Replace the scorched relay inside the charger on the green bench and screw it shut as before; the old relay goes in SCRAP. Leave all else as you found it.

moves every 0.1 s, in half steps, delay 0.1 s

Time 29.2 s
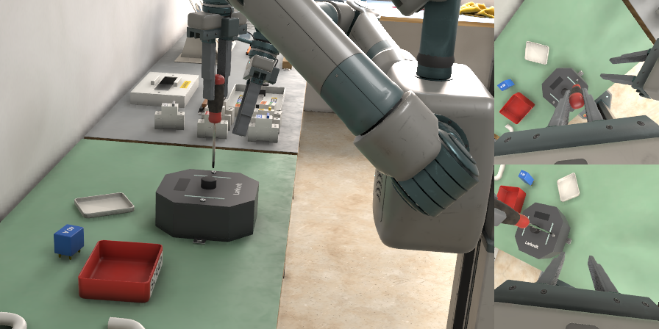C520 R499639671475591468490531595058e572585755 L486610643500600500580500560028e496538558

L504500500500652500500e458554502
L504500500500648500500e470542505
L504500498500644500500
L506500497500644500500e474540505
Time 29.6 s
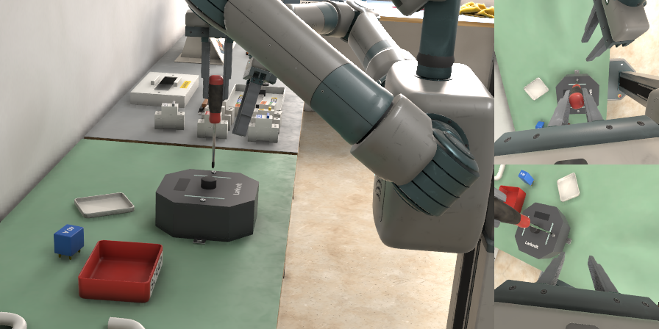C520 R499639671475591468490531595058e572585755 L487610643500600500598500482028e491545558

L506500497500646500500
L504498498500650500500
L504500498500650500500
L504500496500652500500e475550510
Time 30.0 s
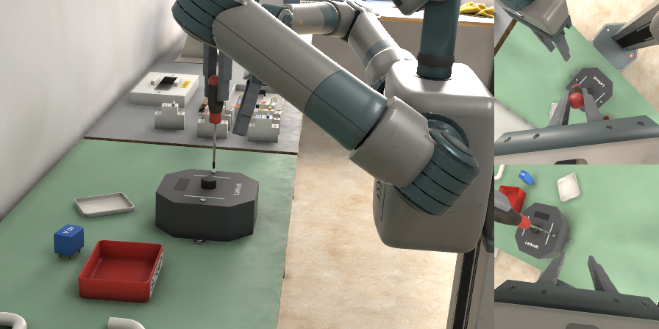C520 R499639671475591468490531595058e572585755 L487610643500600500555500417028e486553558

L506500495500652500500
L506498495500652500500
L504500496500650500500e483542510
L504506496500628500500e492520505
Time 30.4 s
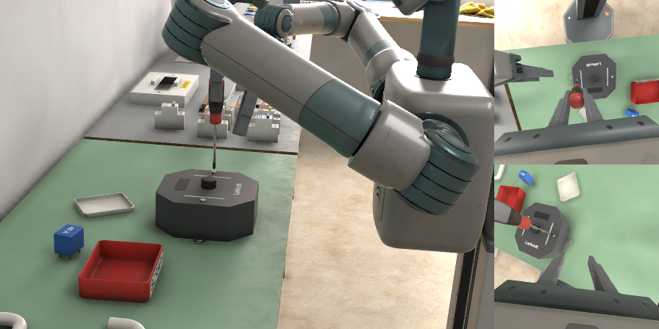C520 R499639671475591468490531595058e572585755 L487610643500600500476500403028e483560559

L502514496500598500500e498506500
L504514496500560502500
L502510498
L504506498500512500500
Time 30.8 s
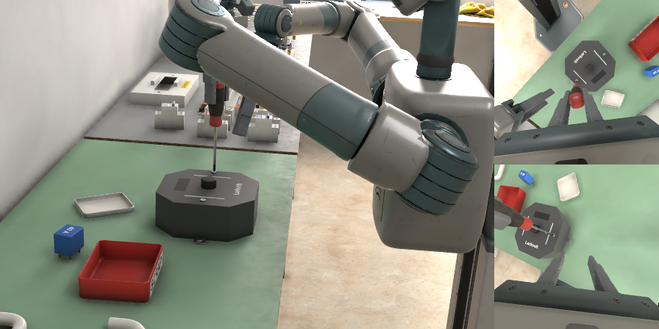C520 R499639671475591468490531595058e572585755 L487612643500600500430500428028e482560559

hold
hold
hold
L502504498500454500500
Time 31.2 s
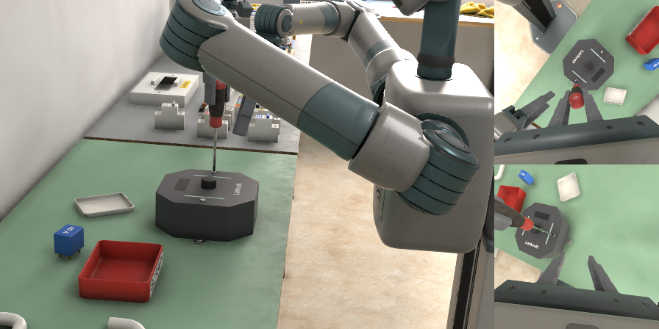C520 R499639671475591468489531595058e572585755 L487612643500600500428500431028e482560559

L502504498500406500500
L500504500500366498500
L500504500500350498500e520460496
L500504500500346500500
